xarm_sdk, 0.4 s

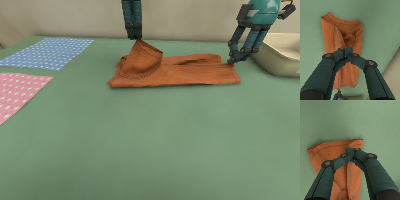R 515 -270 61, -12 -2 -99, -99 -8 12, 0, tips 0 0 143, 12 -2 144, -12 1 145. L 536 43 126, 14 1 -99, 99 6 14, 0, tips 0 -2 144, 12 -1 146, -12 0 145. Base. Head 0 49. Camera 186 0 235, 66 0 -75, 0 -100 0
right.set_servo_cartesian([514.6, -270.4, 60.9, 173.3, -0.3, -85.4])
right.set_gripper_position(0)
right.move_thumb(0.0, 0.3, 142.9)
right.move_index(11.5, -2.2, 143.6)
right.move_middle(-11.5, 0.6, 144.6)
left.set_servo_cartesian([535.6, 42.9, 125.5, 171.9, 0.0, 93.7])
left.set_gripper_position(0)
left.move_thumb(0.0, -1.6, 143.6)
left.move_index(11.5, -1.3, 145.8)
left.move_middle(-11.5, 0.0, 145.4)
base.move(0.0, 0.0, 0.0)
head.move(0.1, 48.8)

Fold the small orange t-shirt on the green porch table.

right.set_servo_cartesian([530.5, -269.7, 46.6, 169.4, -0.3, -85.4])
right.set_gripper_position(2)
right.move_thumb(0.0, 14.7, 133.5)
right.move_index(11.5, -10.7, 138.6)
right.move_middle(-11.5, -11.2, 138.5)
left.set_servo_cartesian([566.9, 44.6, 95.9, 168.4, 0.2, 93.7])
left.move_thumb(0.0, -18.9, 132.9)
left.move_index(11.5, 13.1, 138.1)
left.move_middle(-11.5, 13.7, 138.0)
base.move(-0.1, 0.0, 0.0)
